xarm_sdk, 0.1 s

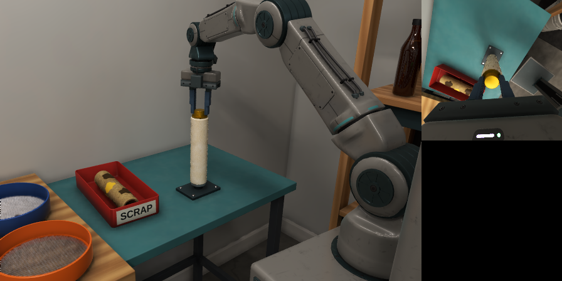R 701 -1 275, 0 0 -100, -78 -63 0, 33. Camera -272 608 603, 78 -52 -35, -55 -84 3
arm.set_servo_cartesian([700.8, -0.7, 275.4, -179.8, 0.1, -51.3])
arm.set_gripper_position(254)

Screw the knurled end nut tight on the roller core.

arm.set_servo_cartesian([699.0, 1.4, 279.2, -179.7, 0.3, -78.8])
arm.set_gripper_position(177)
